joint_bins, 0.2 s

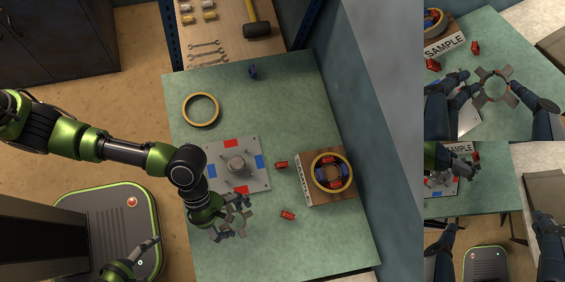R joints 2 -42 130 49 -61 59, 340 -155 129, 64 0 -77, 0 -100 0, 126, tips 0 -75 146, 12 74 147, -12 74 147. L joints -25 4 90 42 -70 56, 541 -74 91, 59 -29 -76, -58 -81 -14, 57, tips 0 34 146, 12 -50 147, -12 -31 149. Torso joints 772. Base. Camera 468 -118 982, 6 28 -96, 98 -20 0

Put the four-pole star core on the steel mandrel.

128 128 128 128 128 128 255 128 128 128 128 128 128 128 128 128 154 130 129 137 97 100 86 128 128 128 128 128 128 128 128 128 128 128 128 128
